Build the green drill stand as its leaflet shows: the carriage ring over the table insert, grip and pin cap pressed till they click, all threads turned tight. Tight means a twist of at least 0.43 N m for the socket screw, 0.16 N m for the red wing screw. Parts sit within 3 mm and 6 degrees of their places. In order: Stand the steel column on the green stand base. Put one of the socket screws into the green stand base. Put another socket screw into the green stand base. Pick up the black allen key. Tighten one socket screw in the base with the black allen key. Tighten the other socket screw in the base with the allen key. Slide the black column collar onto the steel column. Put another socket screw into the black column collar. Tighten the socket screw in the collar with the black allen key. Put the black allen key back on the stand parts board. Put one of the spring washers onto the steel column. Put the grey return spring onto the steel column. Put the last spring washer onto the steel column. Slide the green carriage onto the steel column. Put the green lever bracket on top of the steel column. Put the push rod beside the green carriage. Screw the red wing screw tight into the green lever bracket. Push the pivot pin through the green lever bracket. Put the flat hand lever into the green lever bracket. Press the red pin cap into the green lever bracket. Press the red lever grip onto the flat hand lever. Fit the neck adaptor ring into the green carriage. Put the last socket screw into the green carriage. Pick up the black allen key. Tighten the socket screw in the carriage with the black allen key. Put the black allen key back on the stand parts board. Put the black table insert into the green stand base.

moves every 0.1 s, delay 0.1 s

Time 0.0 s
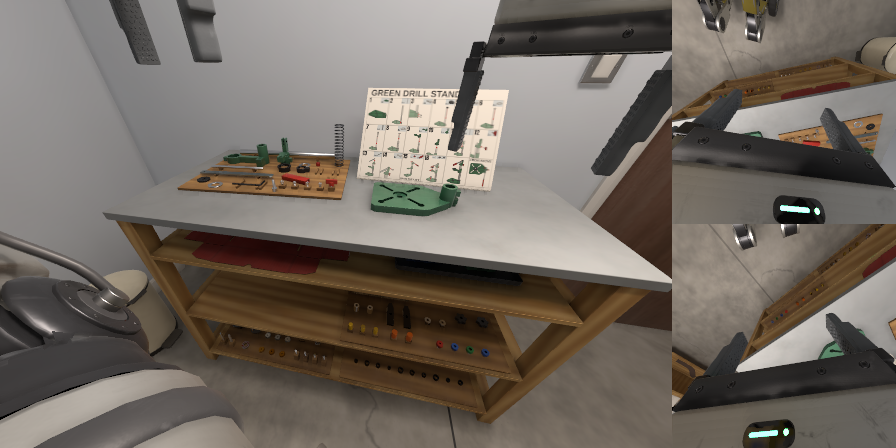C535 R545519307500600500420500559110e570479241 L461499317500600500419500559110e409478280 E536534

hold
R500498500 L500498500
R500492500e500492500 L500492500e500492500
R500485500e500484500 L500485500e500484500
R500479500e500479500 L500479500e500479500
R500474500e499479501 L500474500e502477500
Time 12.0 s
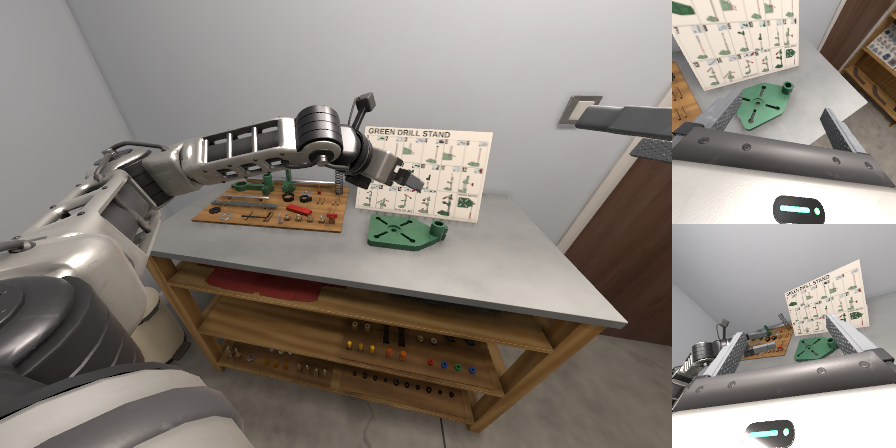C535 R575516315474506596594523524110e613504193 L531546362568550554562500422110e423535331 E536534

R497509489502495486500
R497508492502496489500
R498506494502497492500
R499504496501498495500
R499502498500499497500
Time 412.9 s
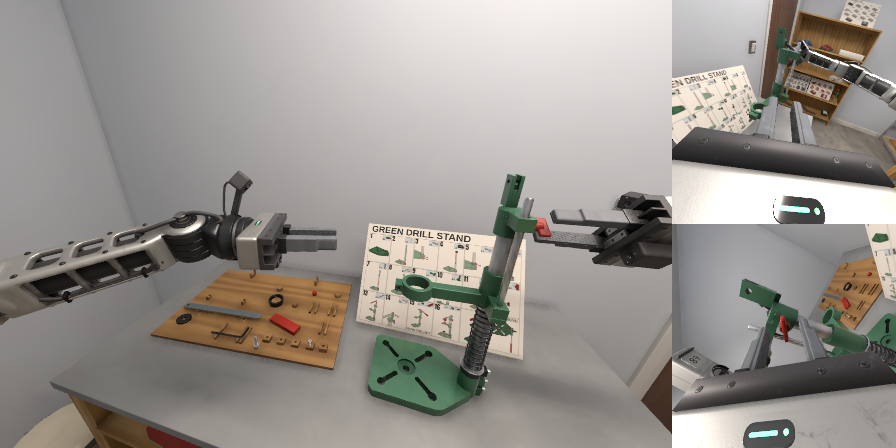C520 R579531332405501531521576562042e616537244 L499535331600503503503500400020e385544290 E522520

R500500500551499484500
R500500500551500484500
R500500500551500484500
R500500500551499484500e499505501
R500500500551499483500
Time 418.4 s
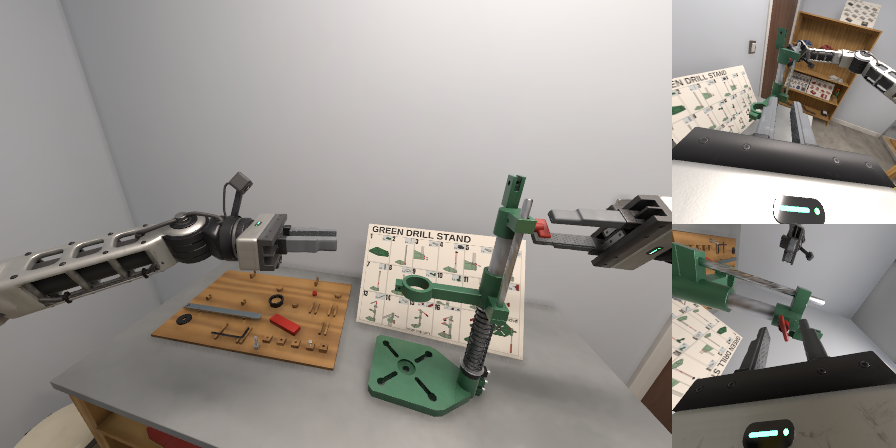C520 R579531332405501531483414451042e613522245 L499536331600503503503500400020e385544290 E522520

R500500500521500493500
R500500500540499487500
R500500500549499484500
R500500500551499484500
R500500500551500484500e503507499
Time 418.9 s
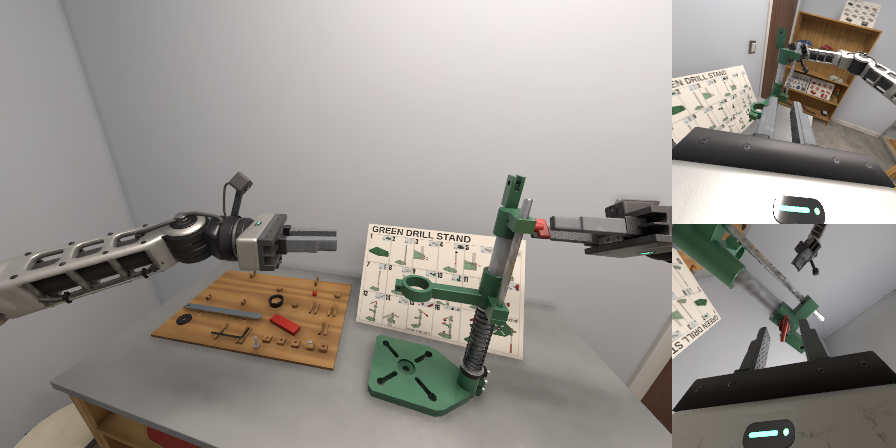C520 R578531332405502530473451417042e614525245 L499536331600503503503500400020e385544290 E522520

R501500500551500484500
R500500500551500483500
R500500500551500484500
R500500500551499484500e501507500
R500500500551499483500
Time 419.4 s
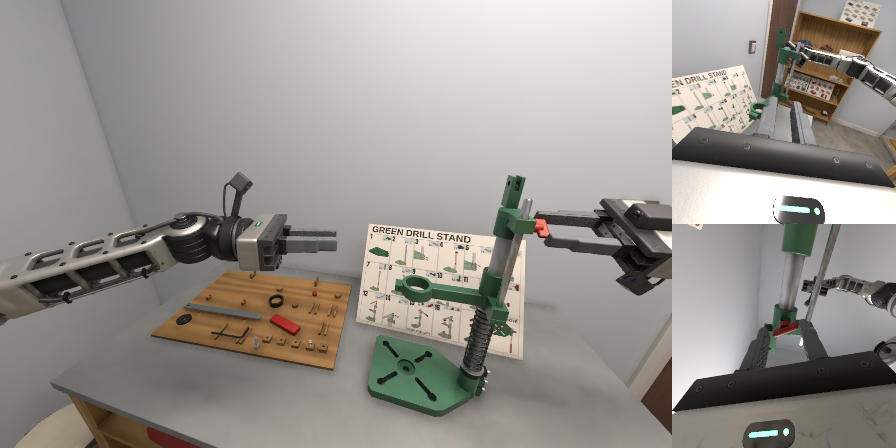C520 R578531332405501531473547416042e616529244 L499536331600503503503500400020e385544290 E522520

R500500500551499483500
R500500500550500484500
R500500500550500484500e502507499
R500500500551499484500
R500500500551499484500
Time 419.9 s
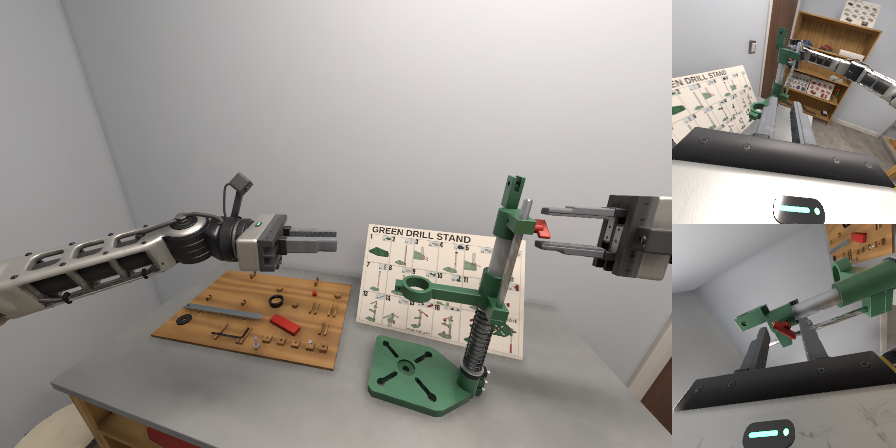C520 R578532332405502531499600491042e616534244 L499536331600503503503500400020e385544290 E522520

R500501500551499484500
R500500500551500484500e501506499
R500500500551500484500
R500499500551499484500
R500500500551499484500
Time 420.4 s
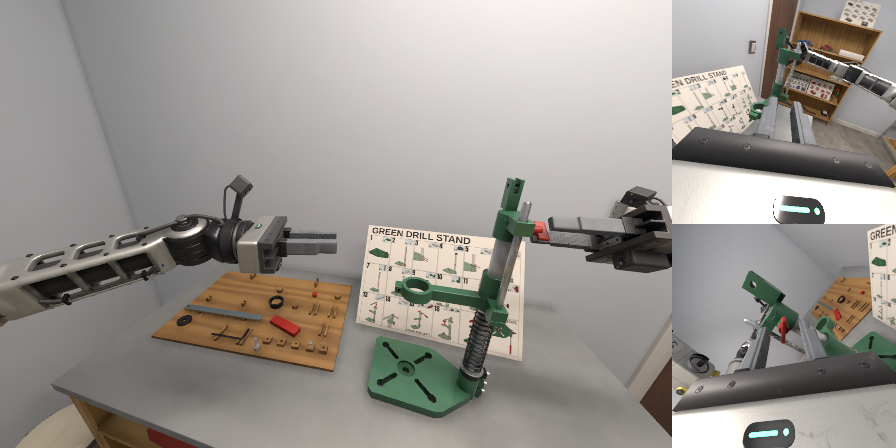C520 R578533332405501531525561575042e616539244 L499537331600503503503500400020e385544290 E522520

R500500500551499484500
R500500500551500483500e500507500
R500500500551500484500
R500500500551499484500
R500500500550499484500e498507503
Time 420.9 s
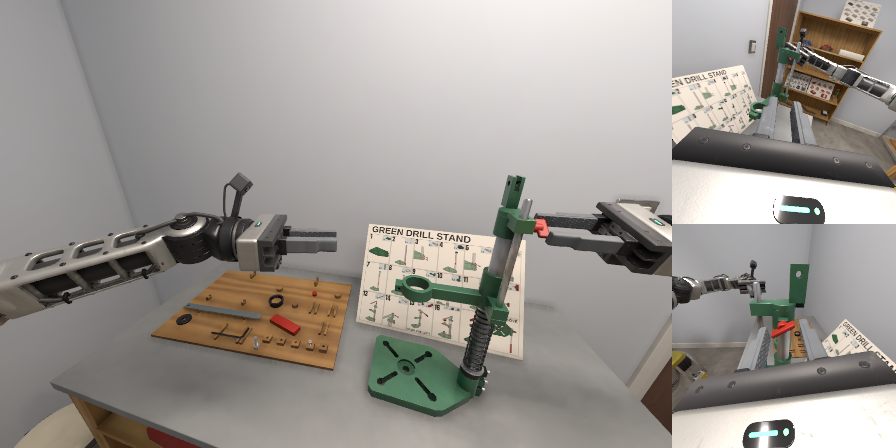C520 R578531332405501531529466590042e616543245 L499536331600503503503500400020e385544290 E522520

R500500500550499484500
R500500500551499483500
R500501500548500485500e499507502
R500500500530500491500
hold
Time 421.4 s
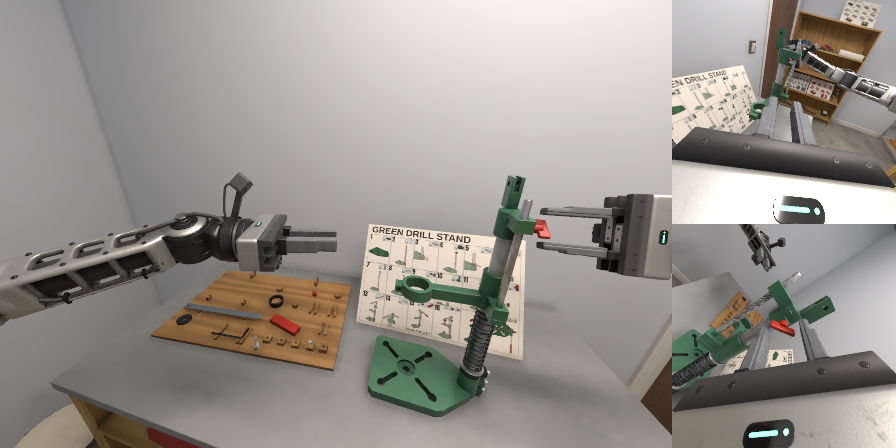C520 R578532332405501531505402518042e615547246 L499536331600503503503500400020e385544290 E522520

R500500500501500499500
hold
R500500500500500500460
R500499500500500500460
R500500500500500500475
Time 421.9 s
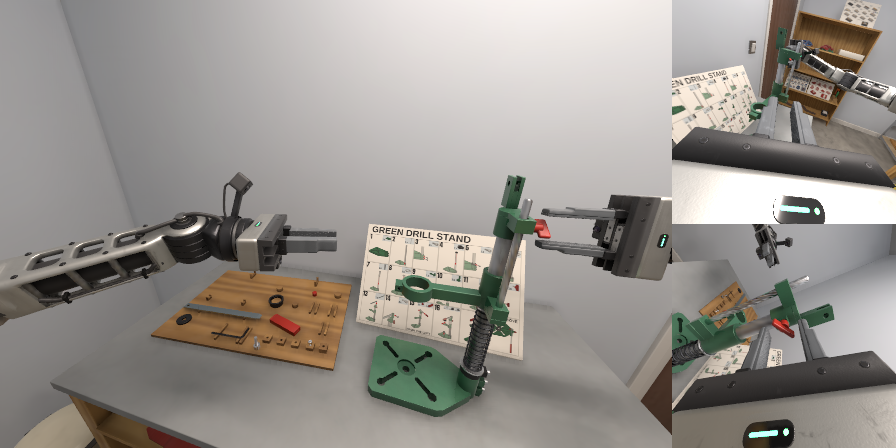C520 R578532332405502531503401515024e615547246 L499536331600503503503500400020e385544290 E522520

hold
R500500500497500501500
R500500500479500507500
R500500500460501513500
R500500500451501516500
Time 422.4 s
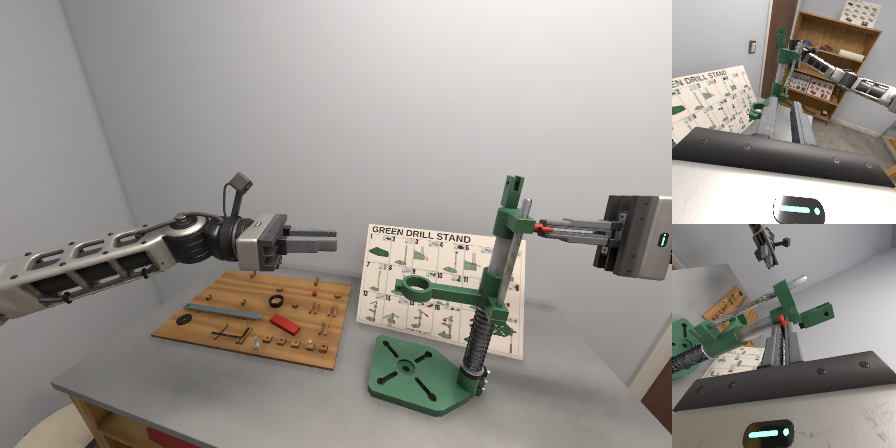C520 R578532332405501530507404527005e615547246 L499536331600503503503500400020e385544290 E522520

R500500500449501516500e503488497
R500499500449500516500
R500499500449500516500
R500499500449501516500
R500500500449501516500
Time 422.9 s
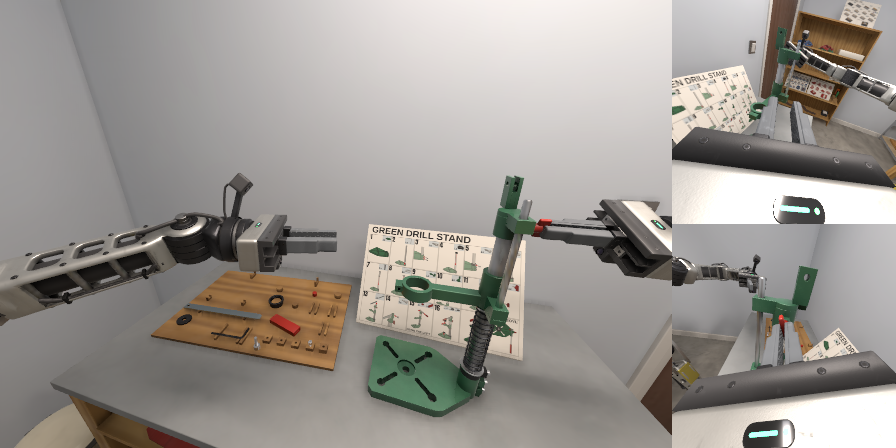C520 R578532332405501530528470591005e616542245 L499536331600503503503500400020e385544290 E522520

R500500500449501516500
R500500500449501516500e500489498
R500500500449501516500
R500500500449501516500
R500500500449500517500
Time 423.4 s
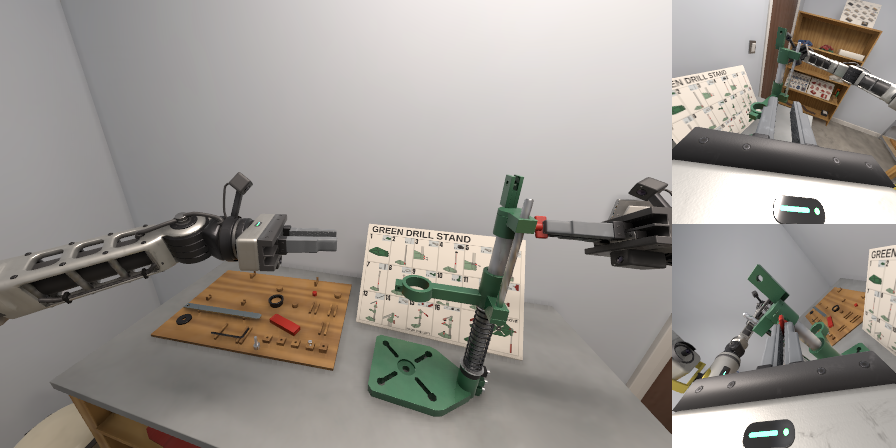C520 R578531332405502531523571567005e616537244 L499536331600503503503500400020e385544290 E522520

R500500500449500517500
R499499500449501516500e500487500
R499499500449501516500
R500500500449500516500
R500500500449500517500
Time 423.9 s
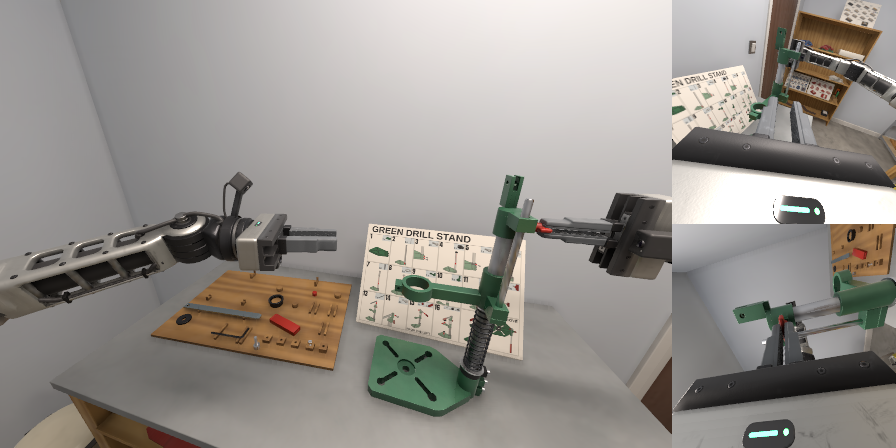C520 R578531332405502531498599488005e616533244 L499536331600503503503500400020e385544290 E522520

R500500500449501516500
R500500500449501516500e499491500
R500500500449500517500
R499500500449500517500
R499500500449501516500e498490501
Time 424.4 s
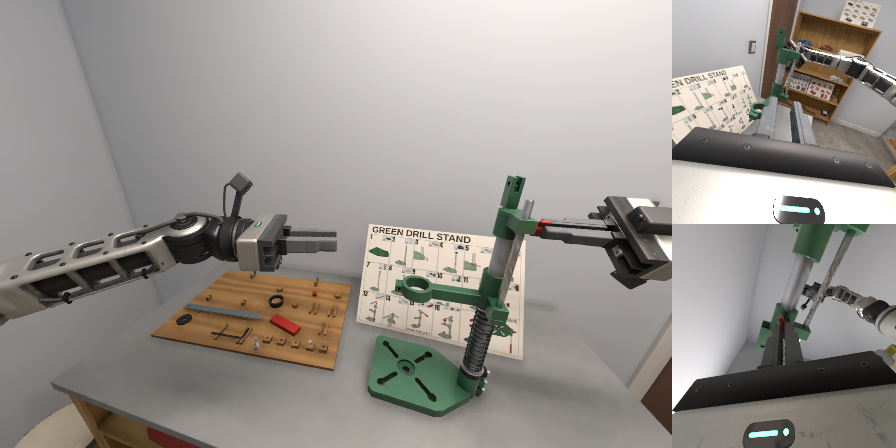C520 R578532332405501531473544414005e615529244 L499536331600503503503500400020e385544290 E522520

R499500500449501516500
R500500500449500517500
R500500500449500517500
R500500500449501517500e497490502
R499500500453501515500
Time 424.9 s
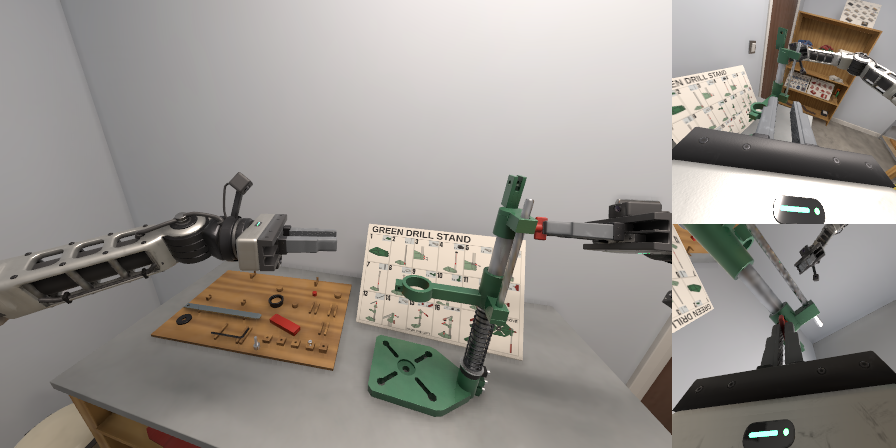C520 R578532332405502530473448419005e614525245 L499536331600503503503500400020e385544290 E522520

R499499500470500510500
R500500500489500504500
hold
hold
R500500500500500500537
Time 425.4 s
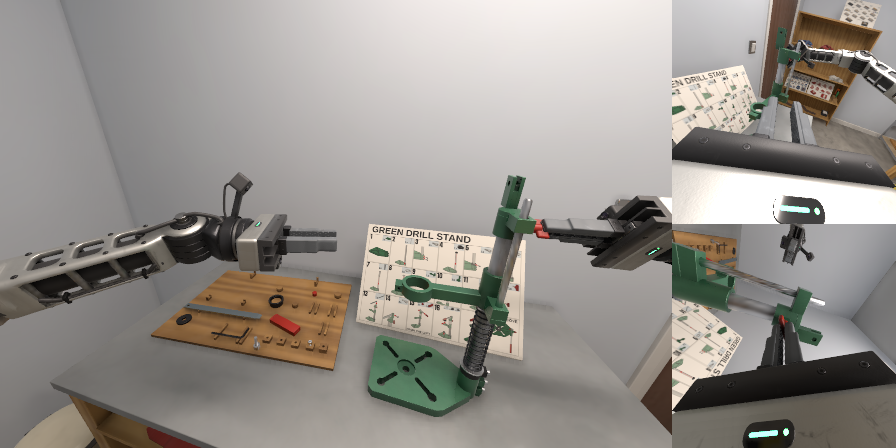C520 R578532332405502531483415451005e613522245 L499536331600503503503500400020e385544290 E522520

hold
hold
hold
R500500500511500497500
R500500500530500491500
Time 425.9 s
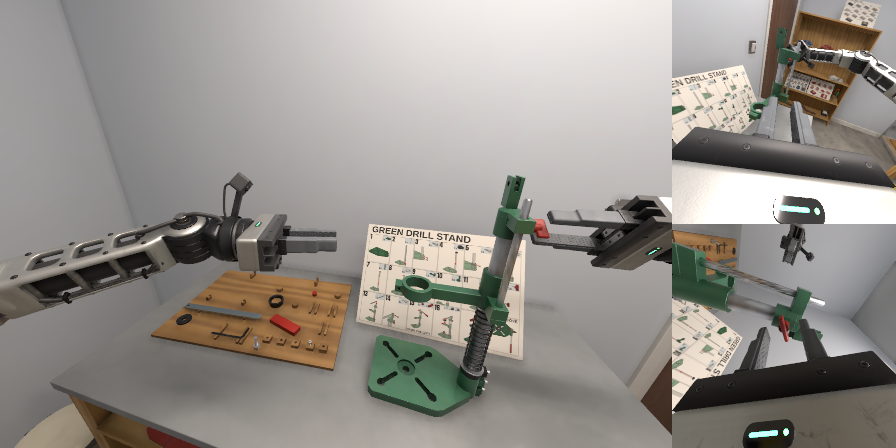C520 R578532332405502531482416449042e613522245 L499536331600503503503500400020e385544290 E522520

R500500500543500486500
R500500500548499484500e501505500
R500500500548499484500
R500500501548500484500
R500500500549500485500
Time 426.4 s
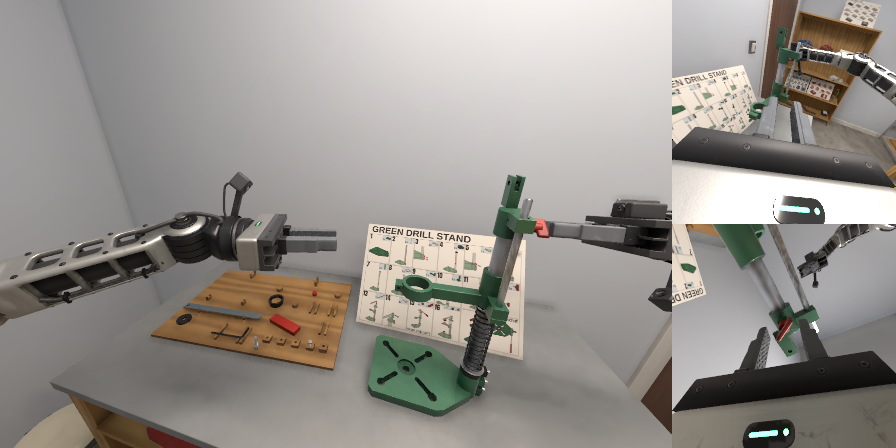C520 R578531332405502531469494405042e615526245 L499536331600503503503500400020e385544290 E522520

R500500500549499485500
R500500500548499484500e501506500
R500500500548500484500
R500500500548500485500
R500500500548499485500
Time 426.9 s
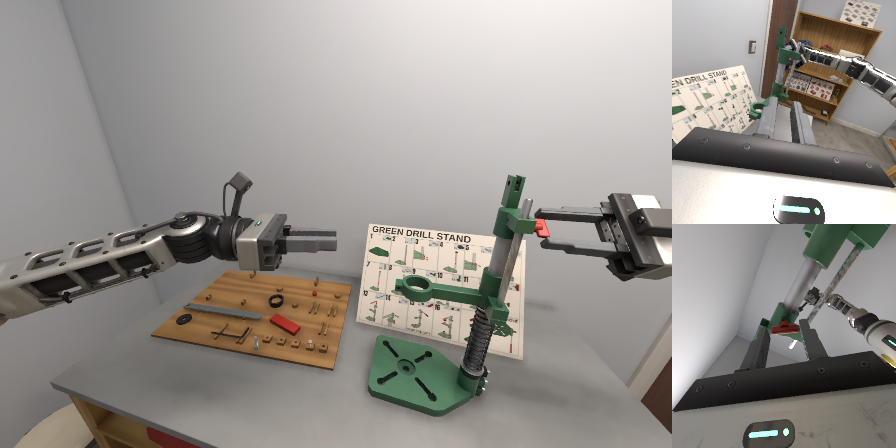C520 R578531332405502531480571433042e616530244 L499536331600503503503500400020e385544290 E522520

R501500500548499484500e500505500
R500500500549500485500
R500499500538500488500
R500500500518500494500
hold
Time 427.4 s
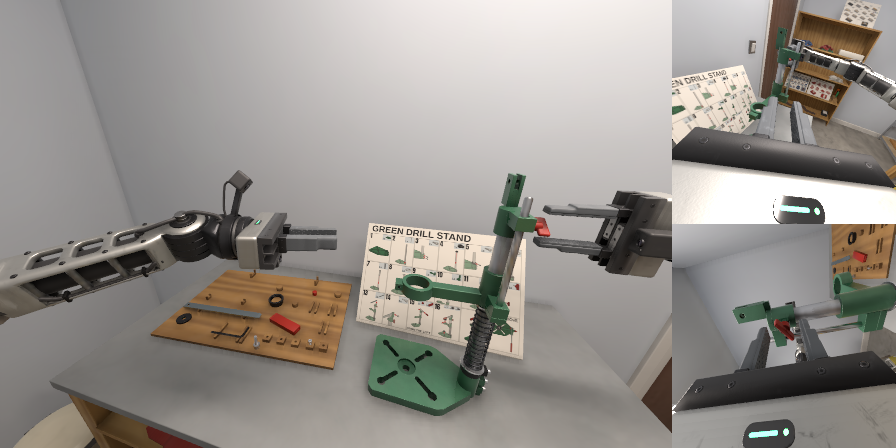C520 R578531332405502531503600504042e616533244 L499535331600503503503500400020e385544290 E522520

hold
hold
R501500500500500500460
R500500500500500500460
R500500500500500500473
hold
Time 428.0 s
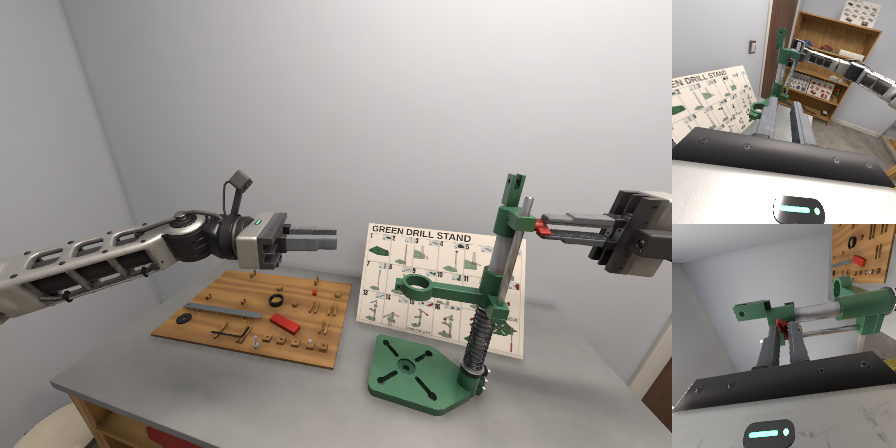C520 R578531332405502531504600505005e616533244 L499535331600503503503500400020e385544290 E522520

R500500500498500501500
R500500500495500502500
R500500500494500502500
hold
hold
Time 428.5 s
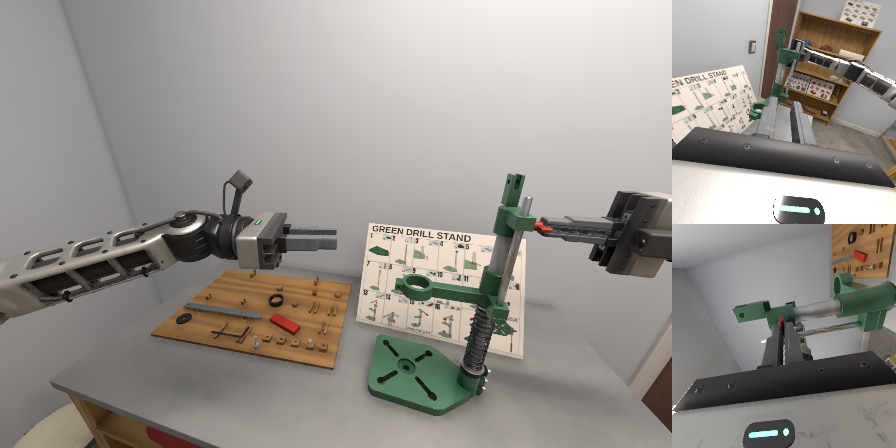C520 R578531332405501531502600500005e616533244 L499535331600503503503500400020e385544290 E522520

R500500500500500500500
R500500500501500500500
R500500500502500500500
hold
hold
R500500500496500501500
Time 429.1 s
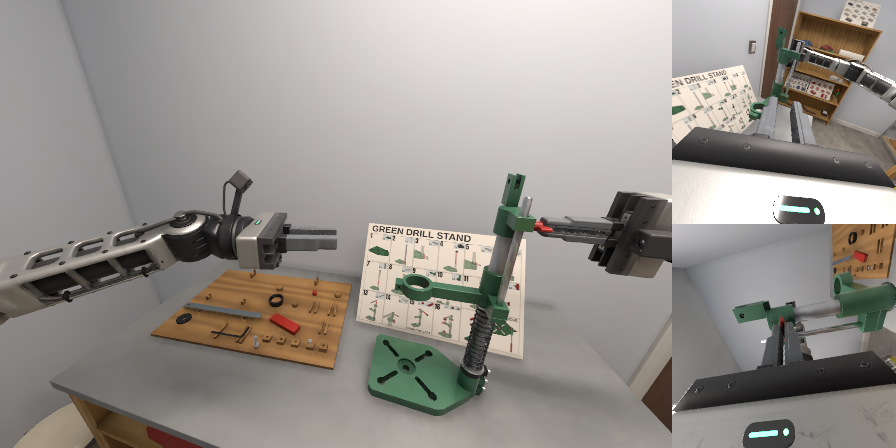C520 R578531332405501531502600501005e616533244 L499535331600503503503500400020e385544290 E522520

R500500500493500502500
R499500500494500501500
R499500500497500501500
hold
R500500500
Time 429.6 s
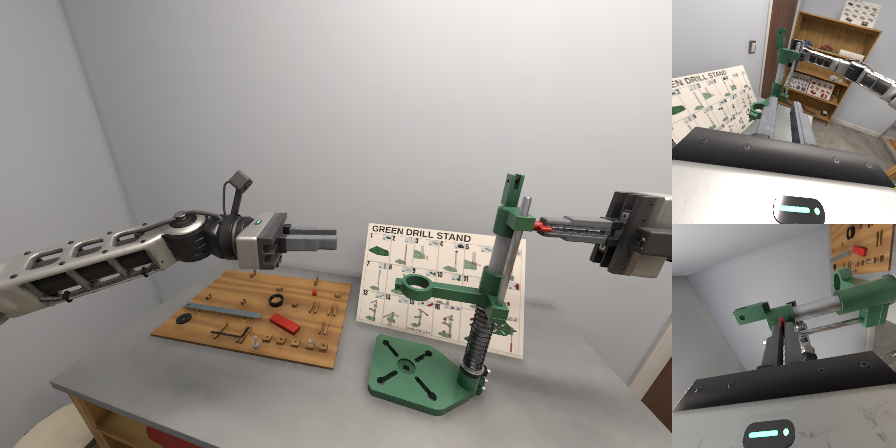C520 R578531332405501531500600495005e616533244 L499535331600503503503500400020e385544290 E522520

hold
R500500500496500501500
R500500500494500502500
hold
hold
R499500500496500501500
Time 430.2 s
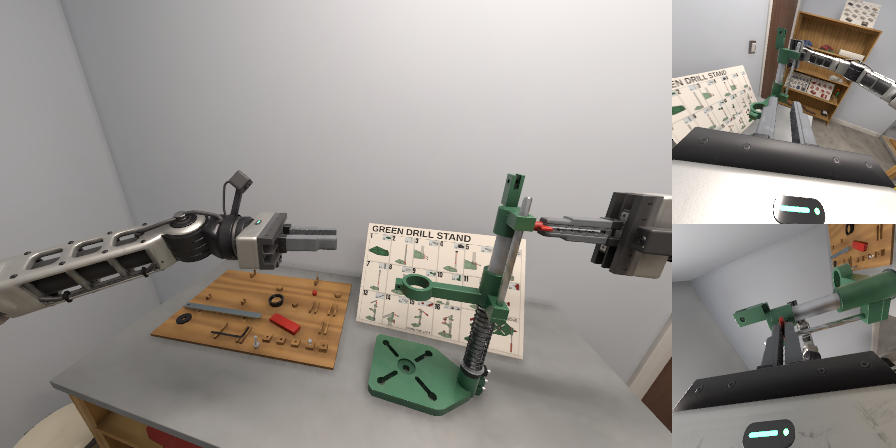C520 R578531332405501531498600490005e616533244 L499535331600503503503500400020e385544290 E522520

R499500500494500502500
R500500500495500502500
hold
hold
R500500500495500501500
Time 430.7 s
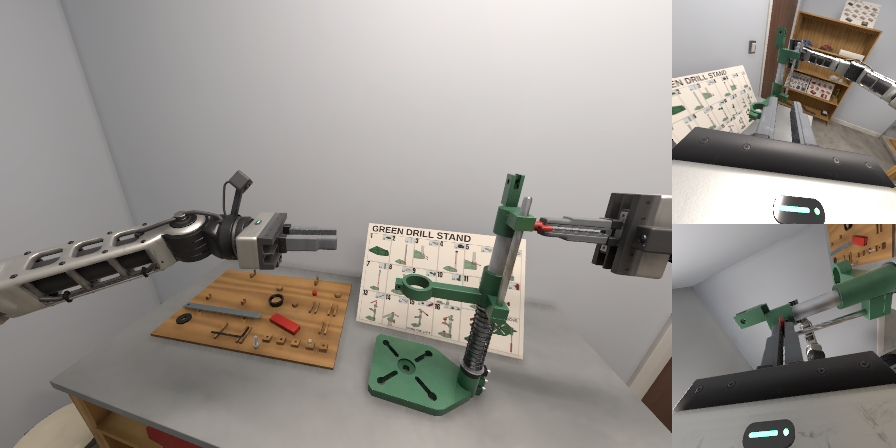C520 R578531332405501531497599485005e616533244 L499535331600503503503500400020e385544290 E522520

R499500500492500502500
R499500500494500502500
hold
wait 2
R500500499500500500500
R500500499502500499500
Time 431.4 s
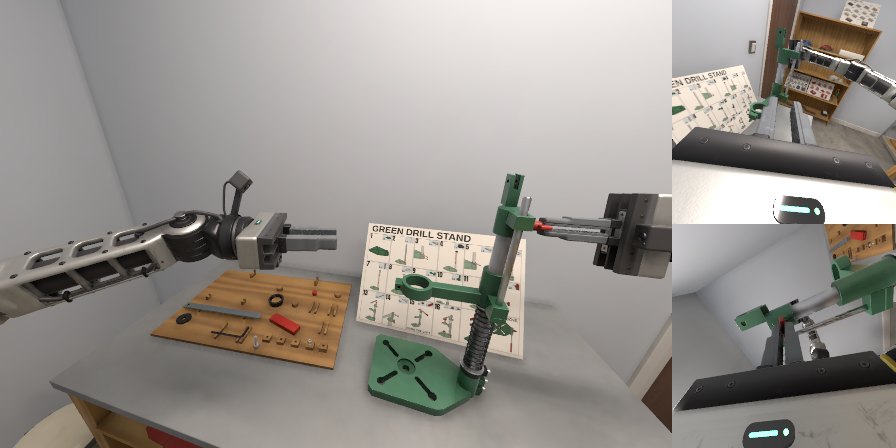C520 R578531332405502531495598480005e616533244 L499535331600503503503500400020e385544290 E522520

hold
hold
R500500500500499500514 L500500500500500500503
hold
hold
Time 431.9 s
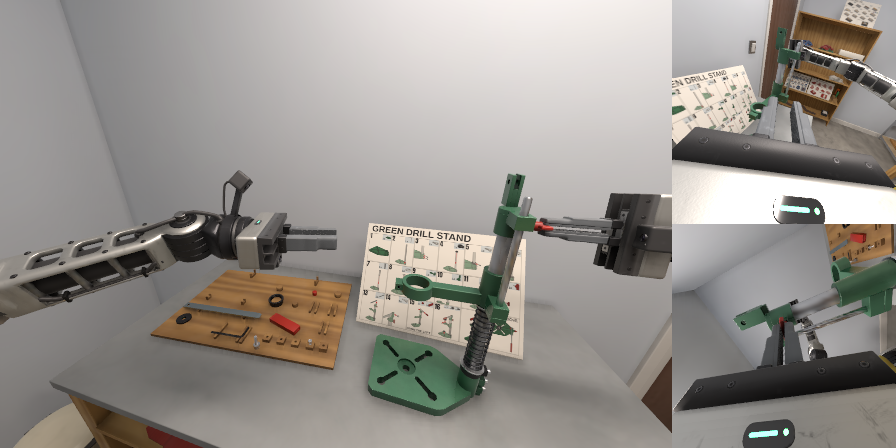C520 R578531332405502530496598482019e616533244 L499535331600503503503500400023e385544290 E522520

hold
R502500500 L498502501500500501500
R511500497501501500500 L488516506499499506500
R520500493504502499500 L476531513498498511500
R520500492509504497500e507499488 L469540516498498514500
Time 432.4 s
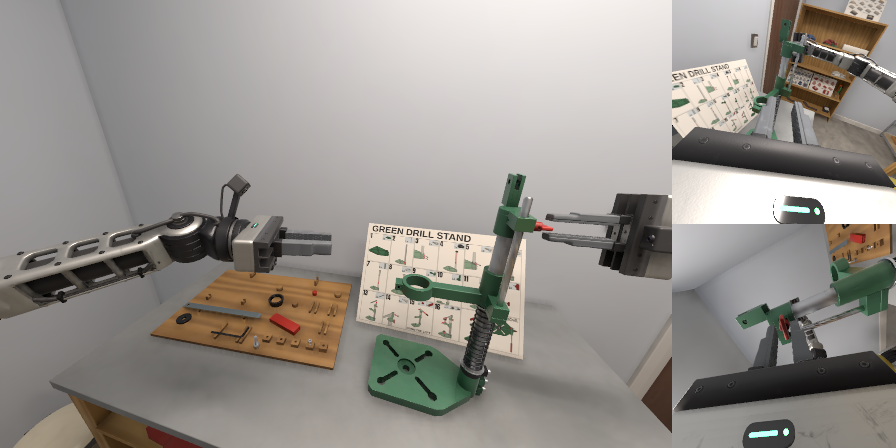C520 R581531331405502531496598483019e616533244 L496540333600509504504499400023e384543289 E522520

R513500493514506495500e509499483 L466543517498499515500
R509500492516507493500e510500477 L465543517499499516500
R508501490516507493500 L465543517498498516500
R507500488516507493500 L464542517498498515500
R506502487516507492500 L464542518498498515500
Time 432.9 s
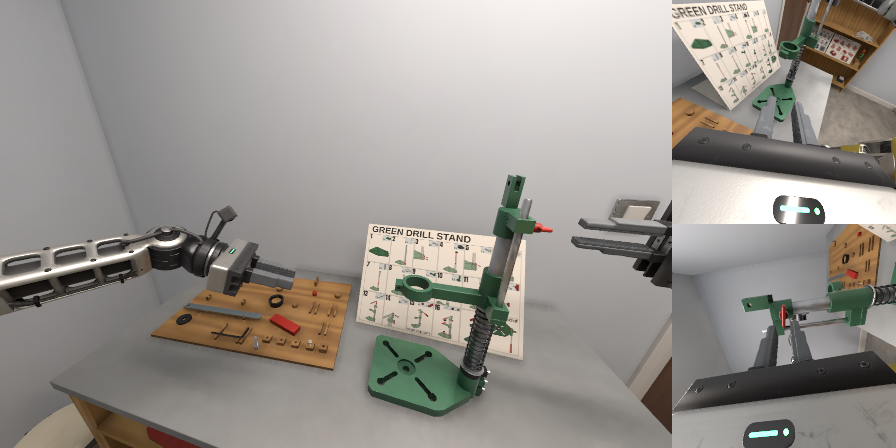C520 R588532326409502542506599509019e621534234 L477563342593536506508498400023e381539283 E522520

R505501486516507491500 L464542518499498515500
R505502486515507491500 L464542517499498516500
R504501485515507491500 L464543517498497516500
R504502485514506491500 L465543517498497516500
R504502485514506490500 L466544517499497516500
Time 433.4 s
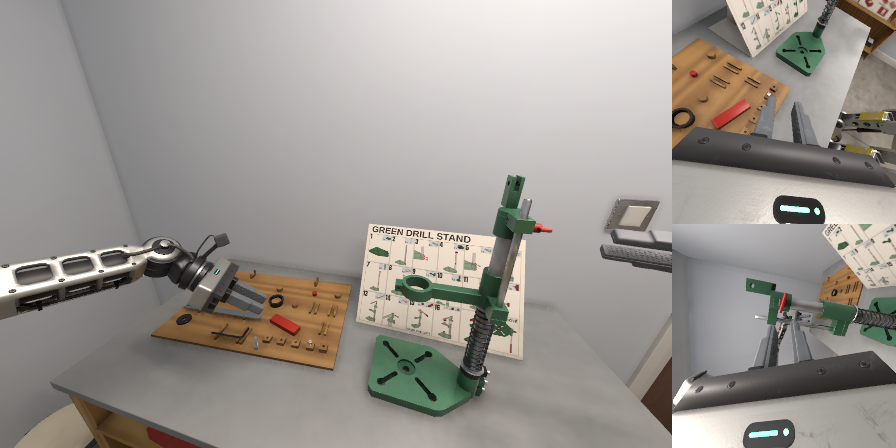C520 R590532318416502555526590535019e625536219 L458586352579561508512498401023e381540284 E522520

R503502484514507490500 L468544517499497517500
R503501484514507489500 L475541514499497517500
R503501484514506489500 L483534510499498514500
R503502484513506489500 L491522506499499509500
R503502484513507488500 L496510503500499505500
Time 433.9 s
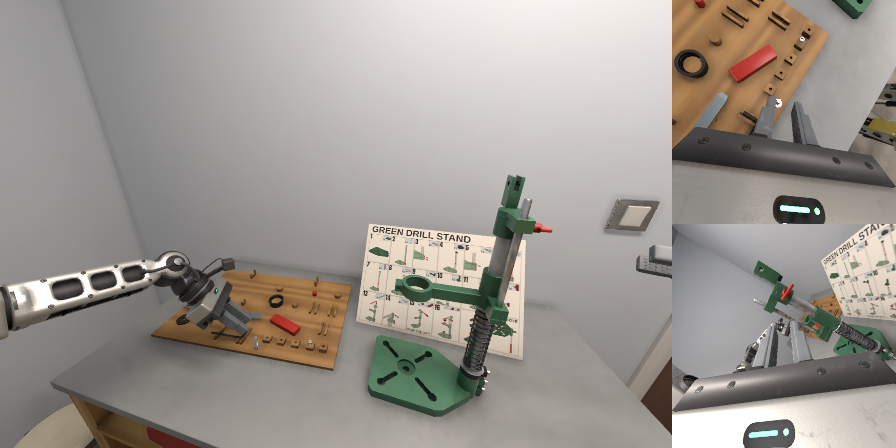C520 R592533310424503565547571552019e625539204 L444607359559580510517499401023e384546289 E522520

R503502483513507488500 L499503501
R503502483512506488500
R503501484512506487500
R502502484512507487500
R503502484511507487500
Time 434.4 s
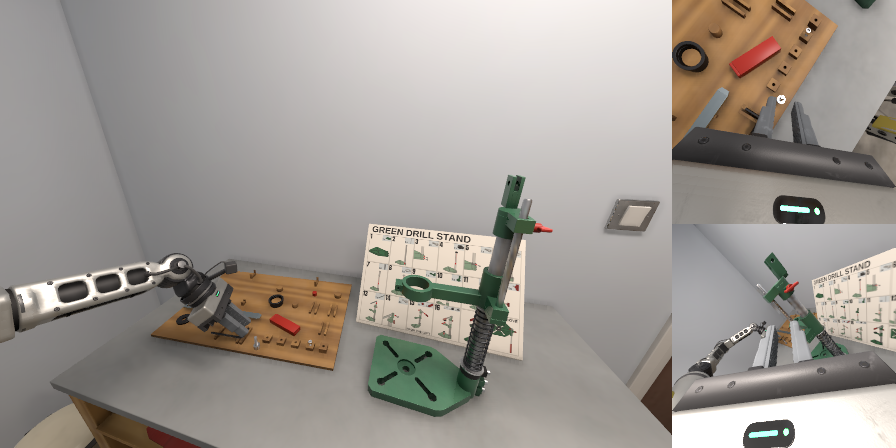C520 R594534301434503575568544558019e623540190 L444609359557582510518500402023e385547289 E522520

R503501484510506486500
R504501484510506486500
R504502484510506486500
R504502485509506486500
R503501487508506487500
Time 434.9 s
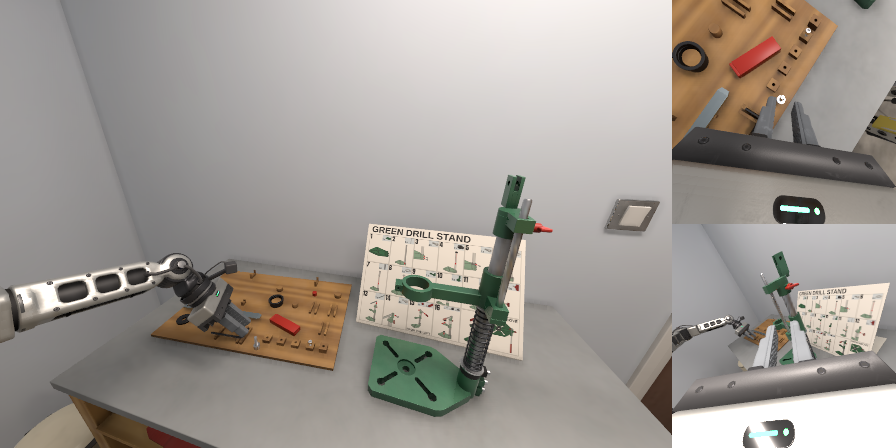C520 R596535292444504583583513555019e618540176 L444608359557582510518500402023e385547289 E522520

R502501492506504492500e493505488 Le500500499
R501500496503501496500
R501500499
hold
hold
hold
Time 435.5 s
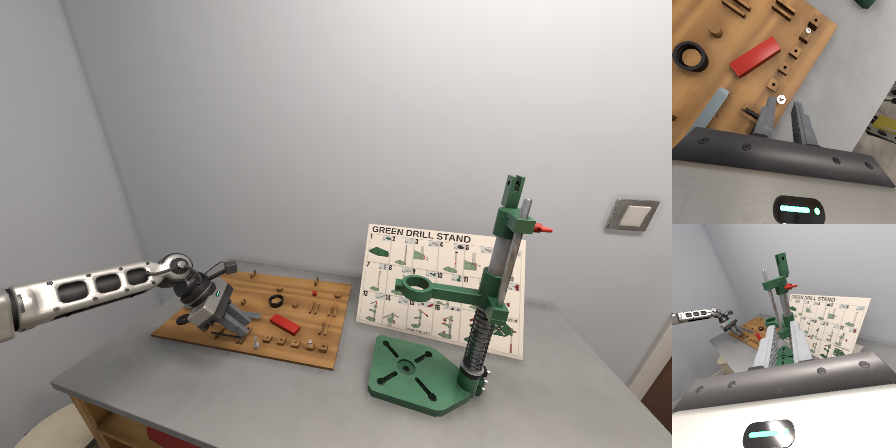C520 R596535289449503586586500551019e615541171 L444608359557582510518500402023e385547289 E522520

L505510501
L509520502
L509522502
L507517502
L506514501
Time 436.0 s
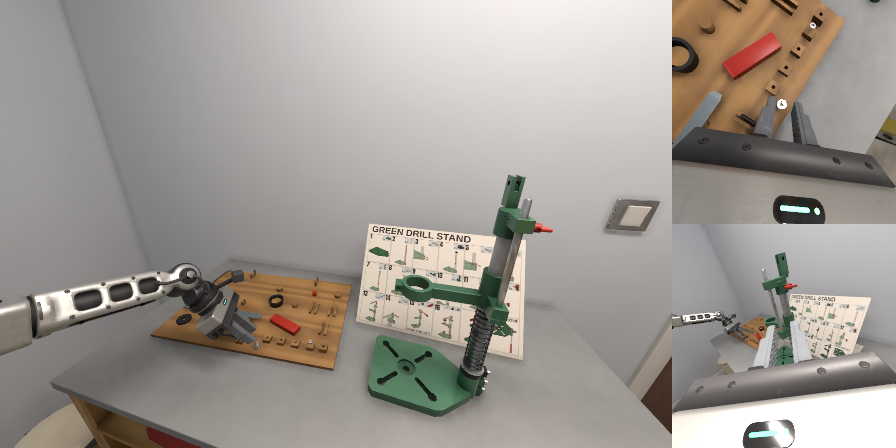C520 R596535289449503586586500551019e615541171 L448616360557582510517500402023e387551292 E522520

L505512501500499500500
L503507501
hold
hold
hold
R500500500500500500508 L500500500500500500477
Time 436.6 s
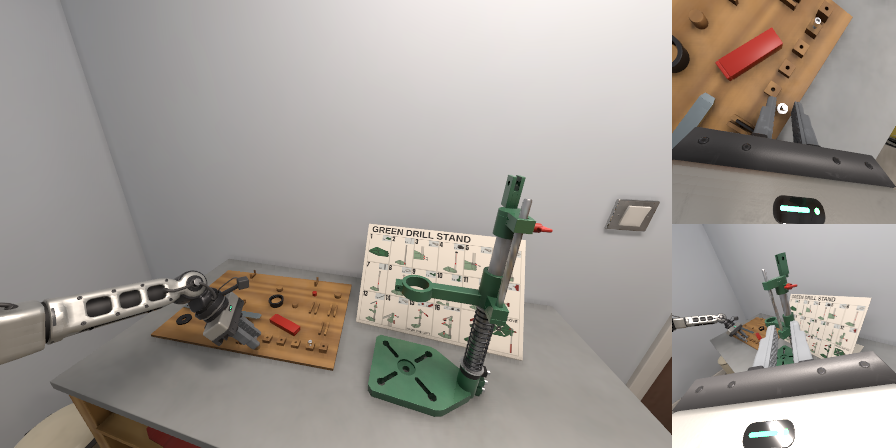C520 R596535289449503586586500551019e615541171 L449620361557582510518500402023e388553293 E522520

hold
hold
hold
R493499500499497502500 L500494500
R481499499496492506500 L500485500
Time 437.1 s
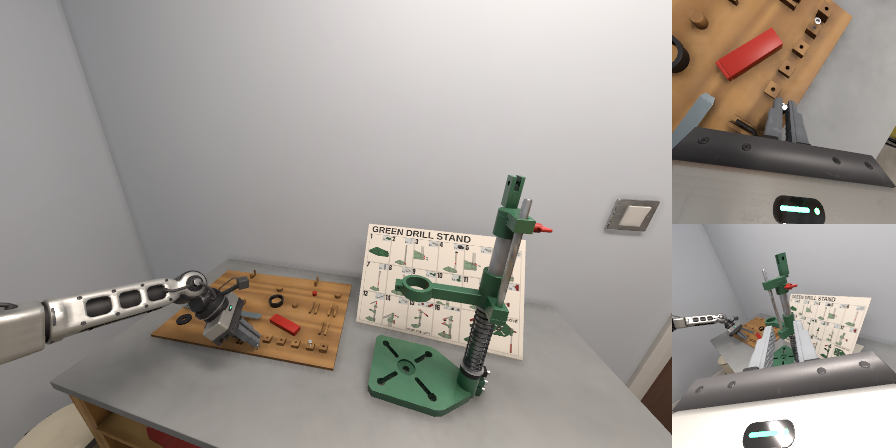C520 R596535289449503586586500551027e615541171 L449620361557582510518500402007e388553293 E522520

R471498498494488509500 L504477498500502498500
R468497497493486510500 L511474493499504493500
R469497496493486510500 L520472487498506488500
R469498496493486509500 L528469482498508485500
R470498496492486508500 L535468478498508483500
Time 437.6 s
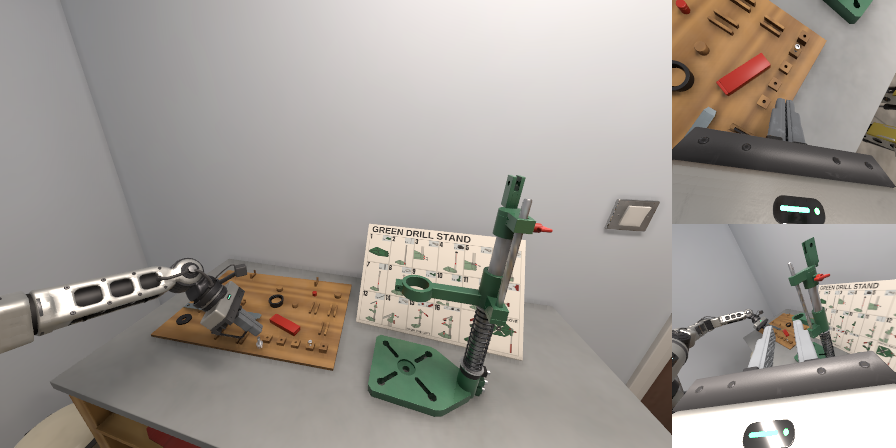C520 R583534288432502573572518567027e618540176 L453608358564576506513497401000e386550291 E522520

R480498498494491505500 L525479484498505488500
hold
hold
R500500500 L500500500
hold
